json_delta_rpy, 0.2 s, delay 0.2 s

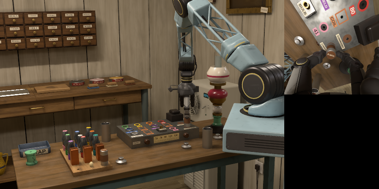R 464 -567 138, 0 -1 -100, 20 -98 0, 29, tips 0 -29 177, 30 126 155, 0 23 180, -30 126 155. Base. Camera 44 1346 669, 33 -92 -21, -94 -33 -3

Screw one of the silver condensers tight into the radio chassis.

{"arm": {"grip": 0.20, "thumb": {"thumb_x": 0.0, "thumb_y": -0.4, "thumb_z": 0.9}, "middle": {"middle_x": 0.0, "middle_y": 3.9, "middle_z": 1.0}}}
